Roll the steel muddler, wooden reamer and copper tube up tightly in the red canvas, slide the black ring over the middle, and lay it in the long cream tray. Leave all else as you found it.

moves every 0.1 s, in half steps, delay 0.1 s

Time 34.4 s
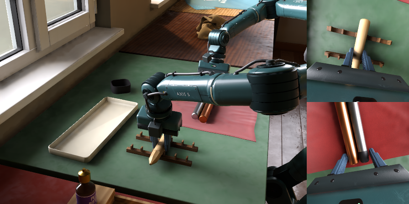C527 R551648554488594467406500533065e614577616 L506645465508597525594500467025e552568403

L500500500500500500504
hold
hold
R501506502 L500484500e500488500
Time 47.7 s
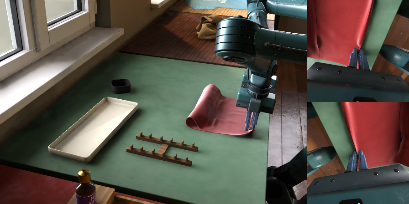C527 R586649533496600501405496532004e598571604 L576649498497600502595503468004e542558442

R491506505500500500495 L488510502498500501495
hold
hold
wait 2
R497498503 L493504498
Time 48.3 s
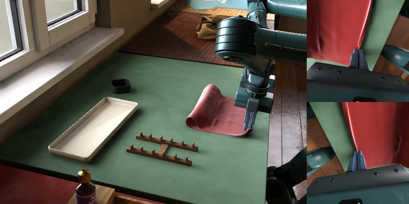C527 R585649534496600501405496532003e598571604 L575649498497600502594503467002e542558442

R495490504499502498500 L491494499499500498500
R489472504499500496500 L488474502499500496500
R484456508500500494500 L483452506497500497500
R474440511 L472434509497500497500
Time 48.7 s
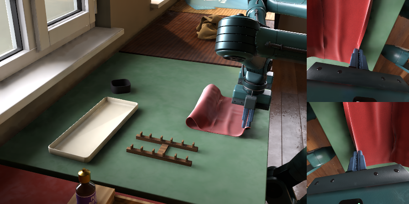C527 R583644534498600500405498533003e599568605 L572644499499600501595502467002e542554439

R465430514 L461424511
R453426518499500498500e510452505 L450422515499500498500e515454476
R440428522 L439422520499500498500
R429436526501500496500 L429430526497500497500
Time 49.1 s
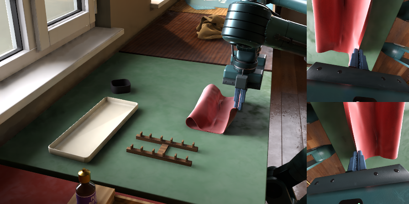C527 R573628538500600499406500533003e602558606 L562628502500600501595500467002e545545434

R422446526500500494500 L420444526496500495500
R416462528498500494500 L415458528498500494500
R413476529498500494500 L411472530498500494500e496504527
R411492532498500494500 L408488533498500494500e494510538
